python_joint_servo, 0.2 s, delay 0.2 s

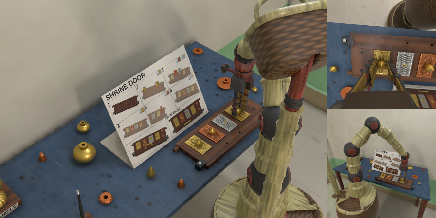R joints 56 2 34 101 0 43 130, 305 -400 51, 0 1 -100, 9 100 1, 33. Torso joints 92. Base. Camera -198 1003 1422, 38 -62 -69, -85 -52 1
arm.servo_j([0.973, 0.031, 0.592, 1.766, 0.003, 0.756, 2.261])
arm.gripper.move(0.033)
torso.move(0.092)
base.move(0.000, 0.000, 0.000)

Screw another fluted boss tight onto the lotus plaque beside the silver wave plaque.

arm.servo_j([0.972, 0.029, 0.594, 1.768, 0.004, 0.750, 1.403])
